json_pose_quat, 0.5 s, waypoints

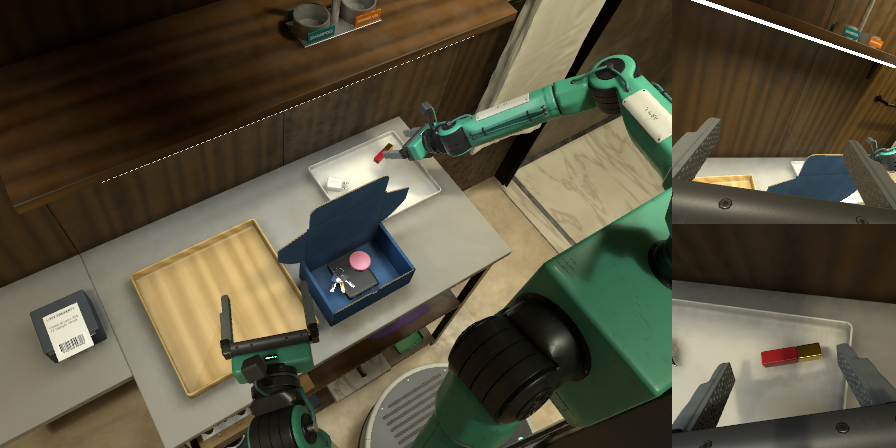R 740 -145 93, 67 24 -71, 35 -94 1, 92. L 349 465 497, 93 -36 -7, -35 -93 13, 110. Base. Camera 39 606 1286, 40 -33 -85, -52 -85 9
{"right": {"position": [0.740, -0.145, 0.093], "rotation": [0.065, -0.909, -0.163, -0.378], "gripper": 0.092}, "left": {"position": [0.349, 0.465, 0.497], "rotation": [0.169, 0.727, -0.089, 0.660], "gripper": 0.110}, "base": [0.000, 0.000, 0.000]}

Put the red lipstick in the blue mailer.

{"right": {"position": [0.748, -0.145, 0.091], "rotation": [0.067, -0.909, -0.167, -0.377], "gripper": 0.095}, "left": {"position": [0.348, 0.465, 0.497], "rotation": [0.169, 0.726, -0.090, 0.660]}}
